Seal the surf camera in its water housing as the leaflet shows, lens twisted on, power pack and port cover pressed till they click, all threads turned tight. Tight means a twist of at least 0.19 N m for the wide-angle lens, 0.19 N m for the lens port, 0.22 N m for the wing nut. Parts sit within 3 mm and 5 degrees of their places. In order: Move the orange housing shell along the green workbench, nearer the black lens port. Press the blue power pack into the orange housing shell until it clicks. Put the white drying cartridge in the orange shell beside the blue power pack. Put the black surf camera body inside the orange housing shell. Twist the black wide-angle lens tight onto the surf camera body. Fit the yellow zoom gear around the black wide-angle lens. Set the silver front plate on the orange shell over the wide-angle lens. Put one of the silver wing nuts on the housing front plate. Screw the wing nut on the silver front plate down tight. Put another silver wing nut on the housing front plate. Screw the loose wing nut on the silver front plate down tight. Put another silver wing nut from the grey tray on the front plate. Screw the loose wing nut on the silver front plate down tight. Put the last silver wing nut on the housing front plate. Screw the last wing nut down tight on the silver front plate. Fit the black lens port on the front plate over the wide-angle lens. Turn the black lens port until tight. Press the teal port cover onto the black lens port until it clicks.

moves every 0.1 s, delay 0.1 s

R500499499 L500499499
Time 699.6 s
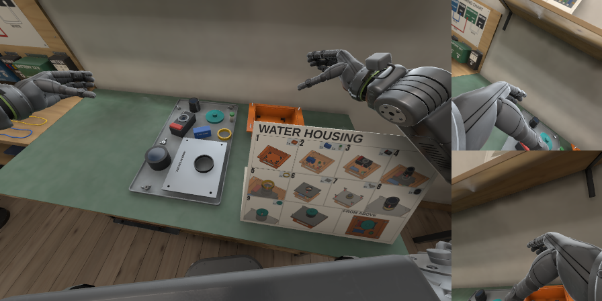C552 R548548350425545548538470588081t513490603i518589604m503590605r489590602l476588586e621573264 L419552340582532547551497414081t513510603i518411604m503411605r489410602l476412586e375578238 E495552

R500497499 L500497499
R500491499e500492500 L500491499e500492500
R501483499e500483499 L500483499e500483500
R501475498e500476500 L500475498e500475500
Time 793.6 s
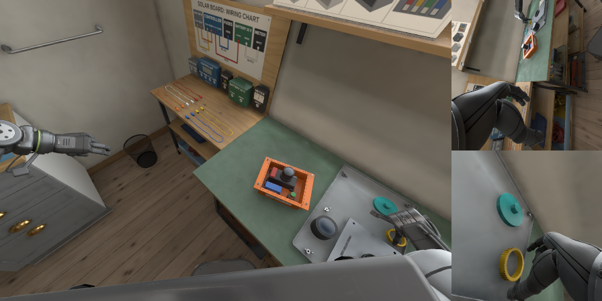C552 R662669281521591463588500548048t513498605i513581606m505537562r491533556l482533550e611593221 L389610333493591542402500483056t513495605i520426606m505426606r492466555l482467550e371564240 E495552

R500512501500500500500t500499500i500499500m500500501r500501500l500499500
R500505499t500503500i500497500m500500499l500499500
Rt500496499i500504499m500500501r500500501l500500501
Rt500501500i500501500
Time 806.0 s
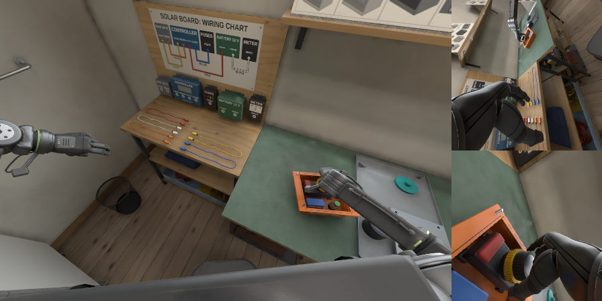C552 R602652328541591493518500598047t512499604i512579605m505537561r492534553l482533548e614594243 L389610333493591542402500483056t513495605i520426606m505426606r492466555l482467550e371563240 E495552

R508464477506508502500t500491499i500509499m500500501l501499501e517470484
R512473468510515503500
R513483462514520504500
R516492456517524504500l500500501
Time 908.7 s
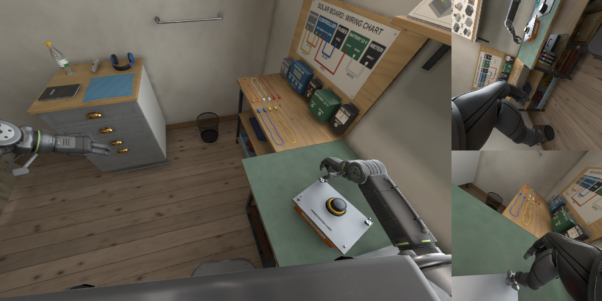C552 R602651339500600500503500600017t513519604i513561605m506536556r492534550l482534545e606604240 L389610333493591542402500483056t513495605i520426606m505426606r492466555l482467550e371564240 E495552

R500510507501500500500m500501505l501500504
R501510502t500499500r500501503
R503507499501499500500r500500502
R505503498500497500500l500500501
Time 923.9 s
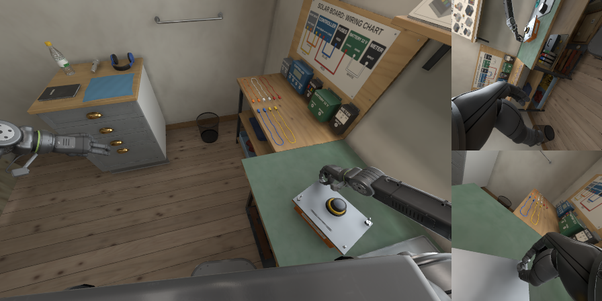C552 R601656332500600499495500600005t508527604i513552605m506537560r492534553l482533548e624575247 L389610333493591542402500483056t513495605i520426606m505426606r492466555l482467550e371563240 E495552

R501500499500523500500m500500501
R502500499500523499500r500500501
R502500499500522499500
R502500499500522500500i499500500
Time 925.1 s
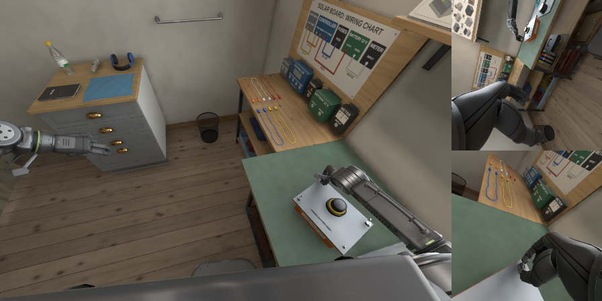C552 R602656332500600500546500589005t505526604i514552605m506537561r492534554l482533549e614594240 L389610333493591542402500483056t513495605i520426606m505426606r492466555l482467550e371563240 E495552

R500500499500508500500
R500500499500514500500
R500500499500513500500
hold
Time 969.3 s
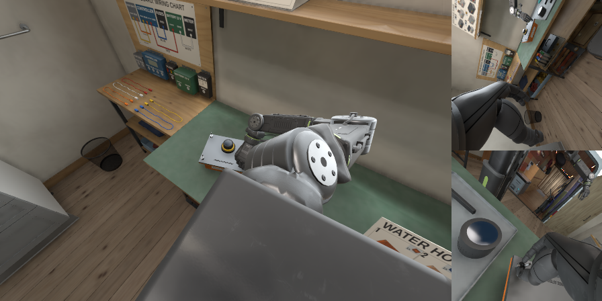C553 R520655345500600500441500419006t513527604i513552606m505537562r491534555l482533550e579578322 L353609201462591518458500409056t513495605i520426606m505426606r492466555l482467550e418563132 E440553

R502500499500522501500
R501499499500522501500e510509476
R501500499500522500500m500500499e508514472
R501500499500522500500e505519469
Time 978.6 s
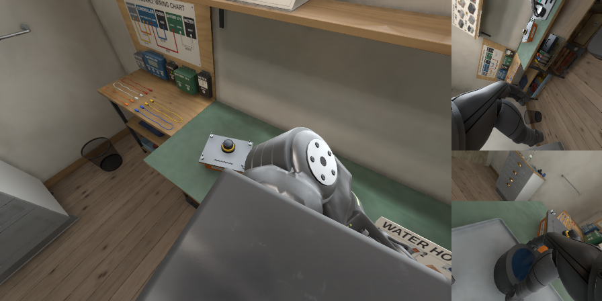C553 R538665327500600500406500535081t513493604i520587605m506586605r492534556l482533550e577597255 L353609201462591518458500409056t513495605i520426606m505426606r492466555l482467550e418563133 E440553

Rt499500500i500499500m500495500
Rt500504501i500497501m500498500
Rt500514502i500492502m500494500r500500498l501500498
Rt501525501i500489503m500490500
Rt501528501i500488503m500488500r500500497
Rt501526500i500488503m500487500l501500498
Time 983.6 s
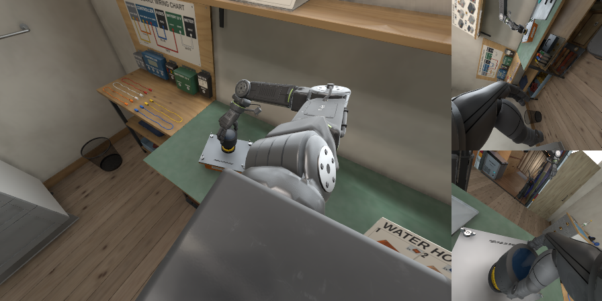C553 R503636374500600501423501436073t513498605i520584606m506583606r491536547l482535543e566569340 L353609201462591518458500409056t513495605i520426606m505426606r492466555l482467550e418563132 E440553

R501501499499500500500
R502503499498500500500
R501505499
R501505499
R501505500
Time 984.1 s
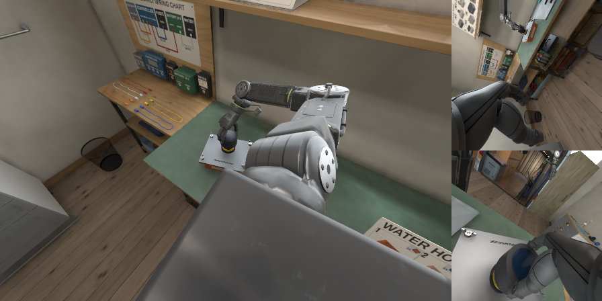C553 R503637374500600499423499436073t513498605i520584606m506583606r491536547l482535543e565569340 L353609201462591518458500409056t513495605i520426606m505426606r492466555l482467550e418563132 E440553

R501505499
R500505499
R500505499
R501505499e497498503
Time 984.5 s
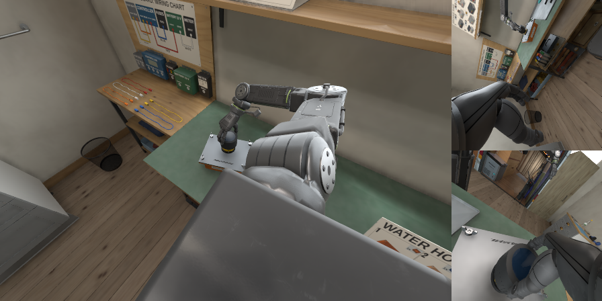C553 R503639374500600499423499436073t513498605i520584606m506583606r491536547l482535543e564569340 L353609201462591518458500409056t513495605i520426606m505426606r492466555l482467550e418563132 E440553

R501506499
R501506499
R501505500
R501505499
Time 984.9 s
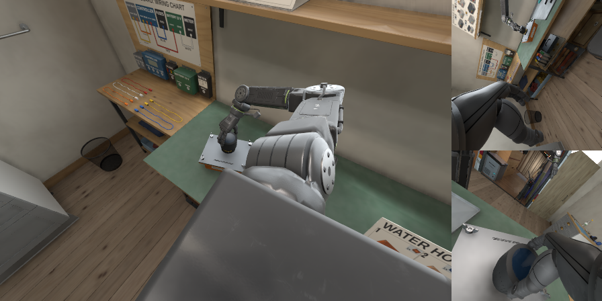C553 R503642374500600499423499436073t513498605i520584606m506583606r491536547l482535543e563569341 L353609201462591518458500409056t513495605i520426606m505426606r492466555l482467550e418563132 E440553

R500505499
R501506499
R501505499
R501505499i499491502m499486500
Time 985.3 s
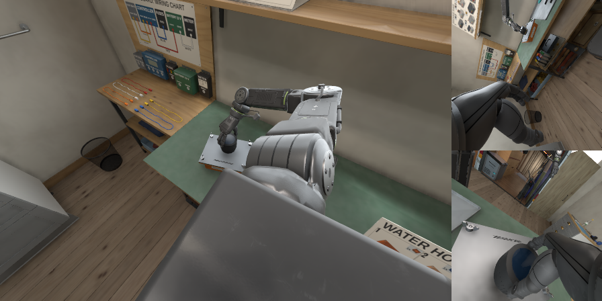C553 R503644374500600499423499436073t513498605i520584606m506583606r491536547l482535543e563570341 L353609201462591518458500409056t513495605i520426606m505426606r492466555l482467550e418563132 E440553

R501505499
R501505499
R500505499
hold
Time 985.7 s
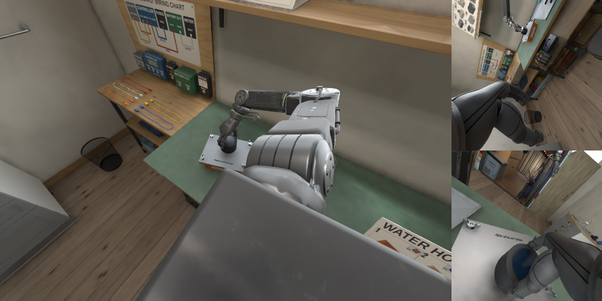C553 R503647374500600499423499436073t513498605i519585605m505583606r491536547l482535543e562572341 L353609201462591518458500409056t513495605i520426606m505426606r492466555l482467550e418563132 E440553

hold
hold
R501501499499520500500
R501501498499540500500
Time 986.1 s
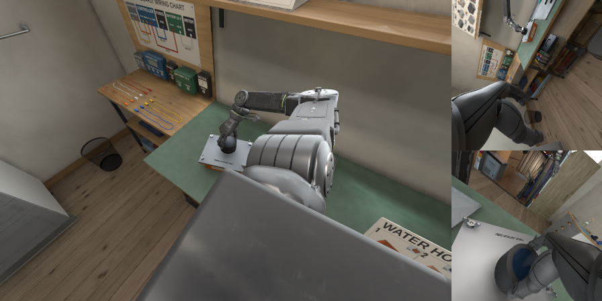C553 R503647374500600498423499436073t513498605i519585605m505583606r491536547l482535543e561572341 L353609201462591518458500409056t513495605i520426606m505426606r492466555l482467550e418563132 E440553

R501501498500554500500e536502470
R502501498500557500500e536514461
R501501498500558500500e531527454
R501501499500558500500e523535452
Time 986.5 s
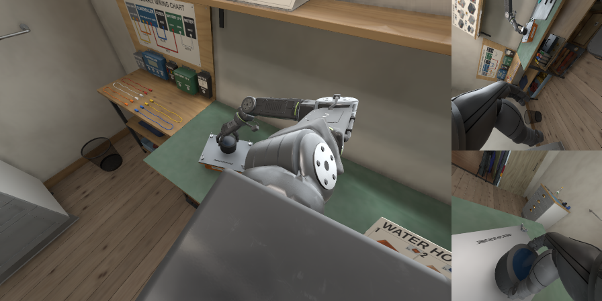C553 R502648374500600498401499488073t511498605i519585606m505583606r491536547l482535543e572574332 L353609201462591518458500409056t513495605i520426606m505426606r492466555l482467550e418563132 E440553

R501501499501558500500e513541451
R501501499501558500500
R500501499501558500500t504524500
R500501500501559500500
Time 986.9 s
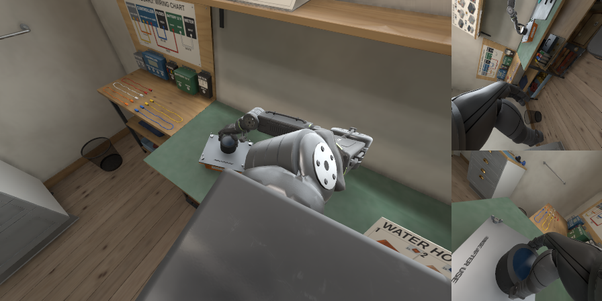C553 R502648373499600498417500556073t511499605i519586605m505584606r491536547l482535543e578588315 L353609201462591518458500409056t513495605i520426606m505426606r492466555l482467550e418563132 E440553

R500500500500559500500e463557465
R500500500500556500500
R500500500500539500500
hold
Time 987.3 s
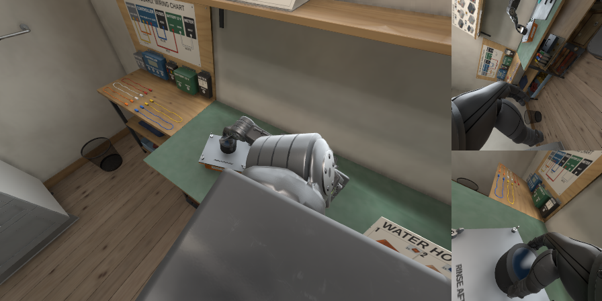C553 R502648374497600500475500597073t513499605i519586605m505584606r491536547l482535543e567607302 L353609201462591518458500409056t513495605i520426606m505426606r492466555l482467550e418563132 E440553

R501500499500506499500
hold
hold
Rt500518501i500492502m500488500
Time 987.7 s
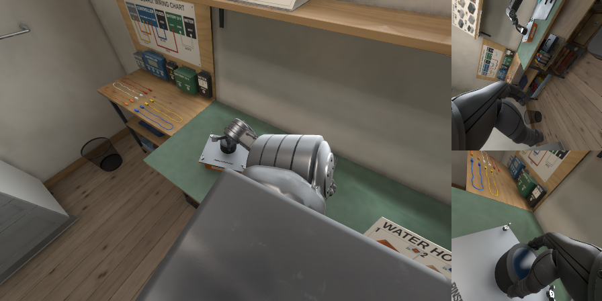C553 R502648373498600501492499600073t513499605i519586605m505584606r491536547l482535543e562611300 L353609201462591518458500409056t513495605i520426606m505426606r492466555l482467550e418563132 E440553

Rt500506501i500497501m500496500
Rt500499500i500501500m500501500
Rt500499500i500501500m500501500
Rt500498500i500501500m500502500
R501501500t500498500m500502500
Rt500497499m500503500
hold
Rt500498500m500501500
hold
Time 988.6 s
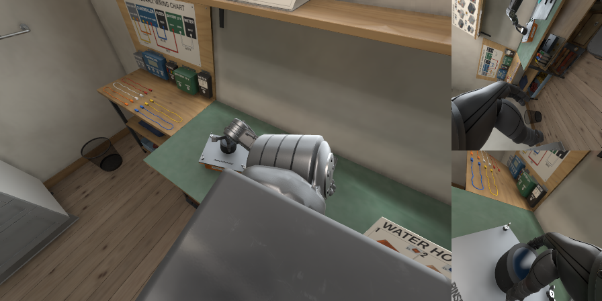C553 R502648374498600501492499600081t513494604i519590604m505589606r491536547l482535543e562611300 L353609201462591518458500409056t513495605i520426606m505426606r492466555l482467550e418563132 E440553

hold
hold
hold
hold
hold
hold
Ri500499500
hold
hold
Ri500498500
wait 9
Ri499500500
hold
hold
hold
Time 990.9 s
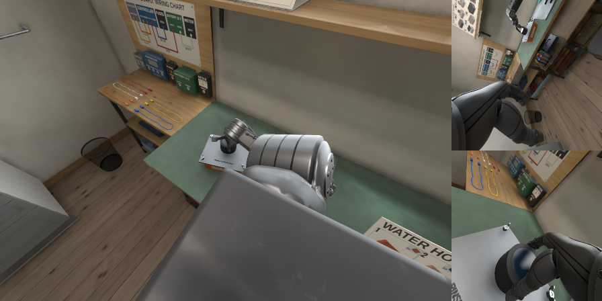C553 R502648374498600501492499600081t513493604i518589604m505588606r491536547l482535543e562611300 L353609201462591518458500409056t513495605i520426606m505426606r492466555l482467550e418563132 E440553

Ri500499500
hold
hold
Ri501499500
Ri501499500
hold
hold
Ri500499500
hold
hold
Ri500500499
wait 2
Ri500501499
Ri500501499
Ri500501499
Ri500501499
R501500499500497500500i500501499
R502496500500480500500i500502499
R502492501500460500500
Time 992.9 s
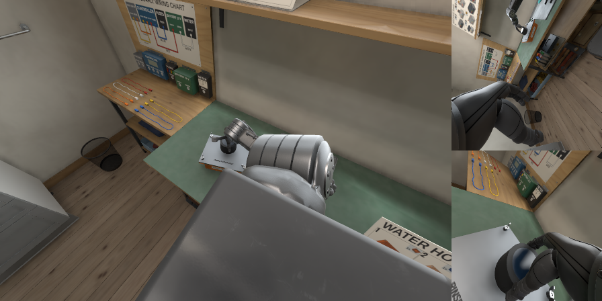C553 R502648374498600501489499599081t513493604i519590604m505588606r491536547l482535543e562611300 L353609201462591518458500409056t513495605i520426606m505426606r492466555l482467550e418563132 E440553

R502492501500447500500
R502495501500443501500i501502499
R501497501500443501500t500497499i501501499m500501500r500500501l501498502
R501498501500443501500r500498505l500498505e511451540
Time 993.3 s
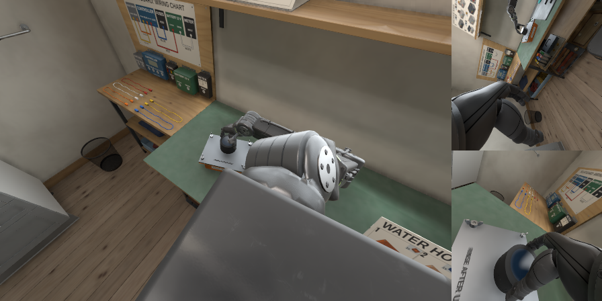C553 R502646374499600499431500573081t513493604i519588605m505588606r491536547l482535543e575596309 L353609201462591518458500409056t513495605i520426606m505426606r492466555l482467550e418563132 E440553

R500498501500443501500e496472534
R500498501500443502500l500500503
R500497501500442502500i501503499
R500498500500442502500e471492537
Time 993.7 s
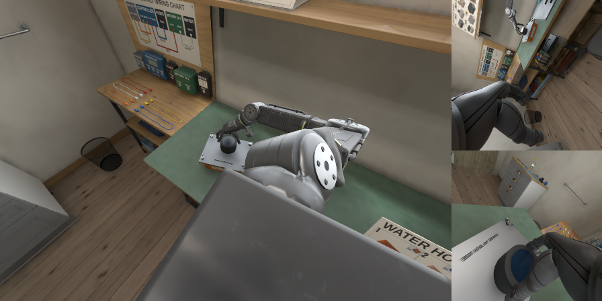C553 R503646374500600499400500510081t513491603i519587605m505589606r491534552l482533547e577582322 L353609201462591518458500409056t513495605i520426606m505426606r492466555l482467550e418563132 E440553

R499501500500442501500i500503499r500500501e466487541
R499504500499445501500t500499500i500501500r500500502l501500501e462477544
R501504501500462500500e472478533
R502502502500482500500t500504501i500497501m500498500r500500503l500500502e485484518
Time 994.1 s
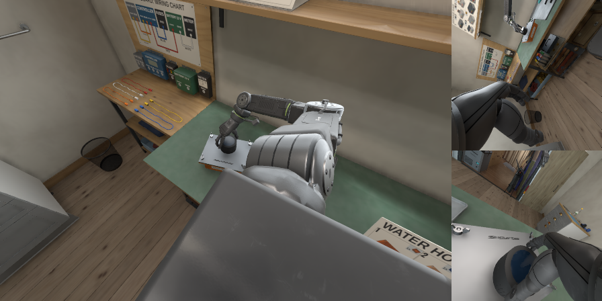C553 R502647373500600498418499443081t513489603i520589604m505589606r491534553l482533548e565578336 L353609201462591518458500409056t513495605i520426606m505426606r492466555l482467550e418563132 E440553

Rt500501500i500493501m500495500l500500502
R502500499i500493501
Rt500499500i500494500m500496500
R501500499i500502500m500496500
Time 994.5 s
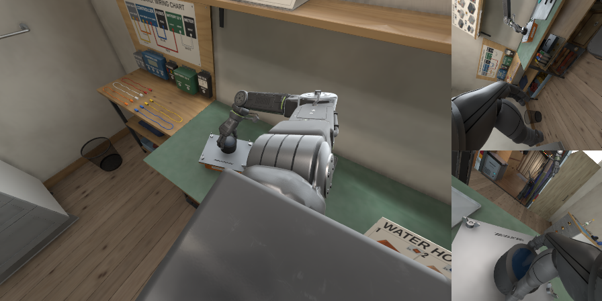C553 R502647374500600498423499436081t513490603i519583605m505585606r491534555l482533550e561574341 L353609201462591518458500409056t513495605i520426606m505426606r492466555l482467550e418563132 E440553

Rm500496500
Rm500496500
Rt500504501i500497501m500499500
Rt500514503i500491501m500494500r500500498l500500498
Rt500524504i500487502m500490500l501500498
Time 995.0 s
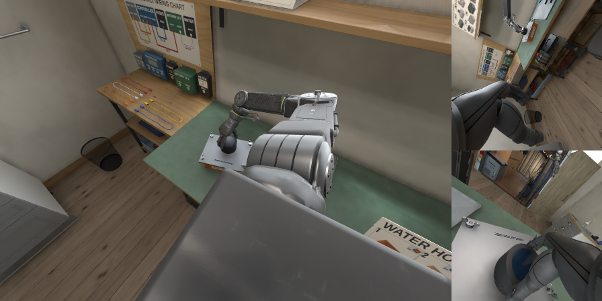C553 R502648374500600498423499436081t513491604i520586605m505582605r491534555l482533550e562574341 L353609201462591518458500409056t513495605i520426606m505426606r492466555l482467550e418563132 E440553

Rt500525503i500487502m500487500r500500497
Rt500526502i499488501m500485499l501501498
R501500499500503500500t500525502i499487501r500500498l501500498
R501500499500520500500r500500498
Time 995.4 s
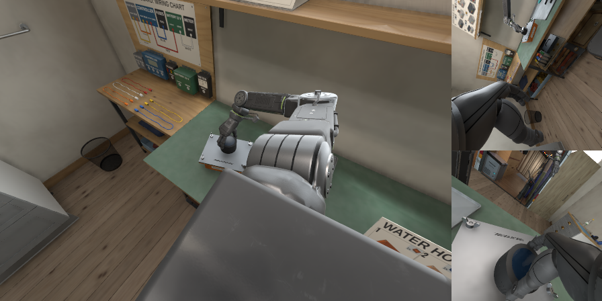C553 R502647374500600498423499436074t513495605i520582606m505581606r491534553l482533548e561574341 L353609201462591518458500409056t513495605i520426606m505426606r492466555l482467550e418563132 E440553

R501500499500539500500r500500498l500500498
R501500499500552500500
R502500499500557500500t501525502r500500498l500500498e533506467
R502500499500558501500e530517460
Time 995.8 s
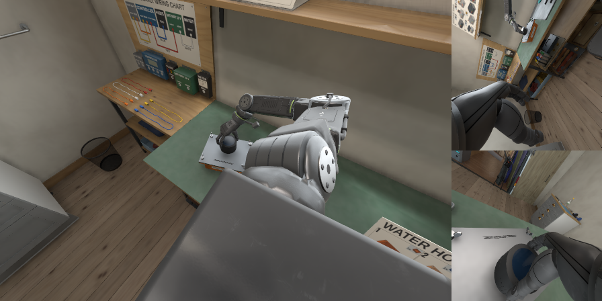C553 R502648374500600498405500470073t512495605i520581606m505581605r492534551l482533546e569574335 L353609201462591518458500409056t513495605i520426606m505426606r492466555l482467550e418563132 E440553

R501500499500558501500t502524502r500501498l500501498e523531454
R501500500501558501500e514539453
R501500499501558500500
R501500499501558500500
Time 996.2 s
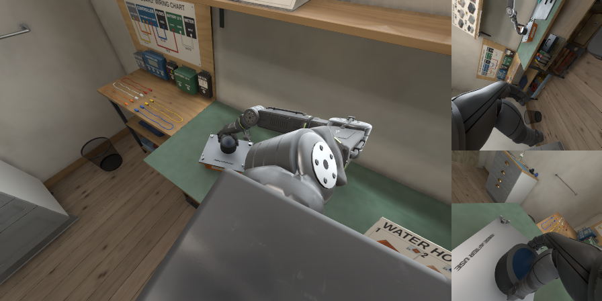C553 R502648374499600498409500541073t512496605i520582605m505582605r492534548l482534544e578583320 L353609201462591518458500409056t513495605i520426606m505426606r492466555l482467550e418563132 E440553

R501500500501558500500t503522502i499486501m500484499r500501499l500501499
R501500500501559500500e465557465
R501500499501556500500
R501499499501539500500
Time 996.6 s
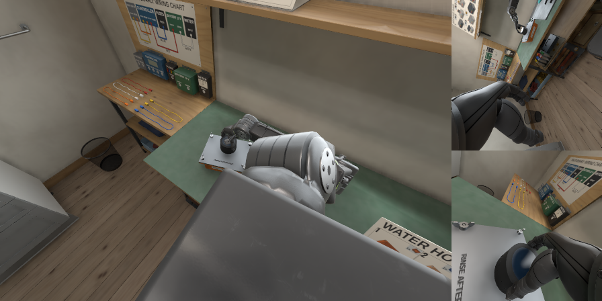C553 R502648374498600499459500591073t514496605i520582605m505582605r492535548l482535543e571602305 L353609201462591518458500409056t513495605i520426606m505426606r492466555l482467550e418563132 E440553

Rt499523502r500501499
hold
R501500499500501500500
hold
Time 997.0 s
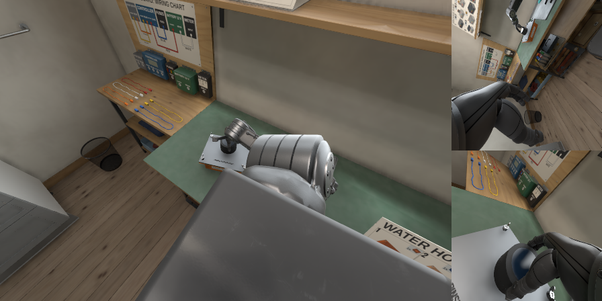C553 R503648374498600500491499600073t514496605i520582605m505581605r492536547l482535542e564610301 L353609201462591518458500409056t513495605i520426606m505426606r492466555l482467550e419563132 E440553

Rt499517502i499490501m500488500
Rt500506501i500497501m500496500
Rt500499500i500501500m500501500
Rt500499500i500501500m500501500
Rt500498500i500501500m500502500
Ri500502500m500502500
Rt500498499i500505499m500506500r500499501l500500501
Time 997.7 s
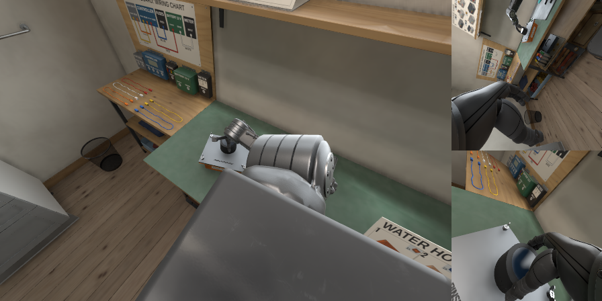C553 R502648374498600500492499600079t514493604i521585605m505584605r492536547l482535542e563610301 L353609201462591518458500409056t513495605i520426606m505426606r492466555l482467550e418563132 E440553

Rt500497499i499505499l501498502
Rt499497499r500498505l500499503
Ri499501500m500501500r500499504l501498505
Rr500500505
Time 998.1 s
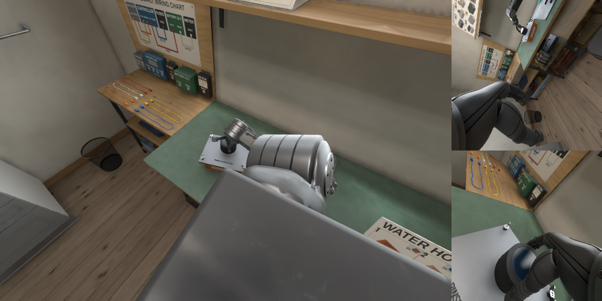C553 R502648374498600500492499600081t513491604i520590604m505590605r492535549l482534545e563611301 L353609201462591518458500409056t513495605i520426606m505426606r492466555l482467550e418563132 E440553

Rr500499504l500500503
Rt500499500i500499500r500499504l500500502
hold
Rl500500501
